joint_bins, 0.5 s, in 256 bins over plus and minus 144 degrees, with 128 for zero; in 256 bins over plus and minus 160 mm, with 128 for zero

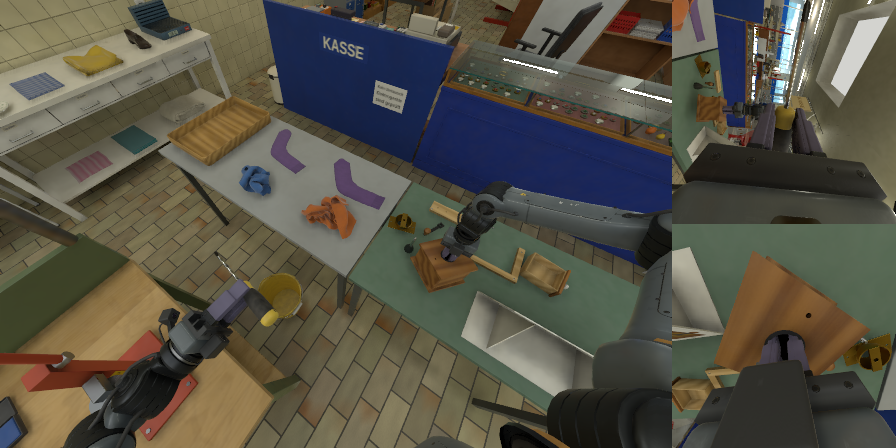R joints 84 79 -116 94 -63 3 -17, 344 -515 143, -10 8 -99, 85 52 -4, 15. L joints 41 73 -77 133 16 13 -32, 408 84 430, 42 -90 9, -3 8 100, 27. Torso joints 575. Base. Camera 222 -29 874, 48 -22 -85, -42 -91 0

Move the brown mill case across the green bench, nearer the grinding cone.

125 121 129 141 131 115 126 60 128 128 128 128 128 128 128 0 128 128 128 128
